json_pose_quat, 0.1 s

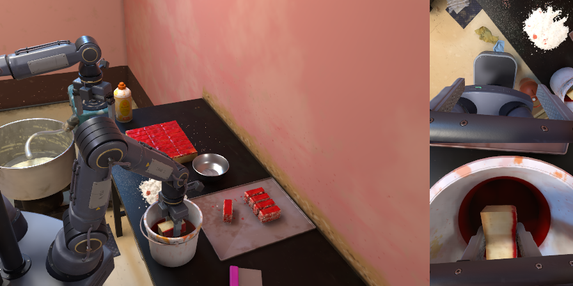R 254 -377 99, 0 0 -100, -60 -80 0, 43. L 375 -44 362, 0 0 -100, 0 -100 0, 110. Camera -533 -733 1039, 78 24 -57, 34 -94 7
{"right": {"position": [0.254, -0.377, 0.099], "rotation": [0.000, 0.950, -0.314, 0.000], "gripper": 0.043}, "left": {"position": [0.375, -0.044, 0.362], "rotation": [0.001, -1.000, 0.000, 0.001], "gripper": 0.110}}

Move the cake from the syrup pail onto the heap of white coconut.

{"right": {"position": [0.254, -0.377, 0.135], "gripper": 0.042}, "left": {"position": [0.375, -0.043, 0.363], "rotation": [0.000, -1.000, 0.000, 0.001]}}
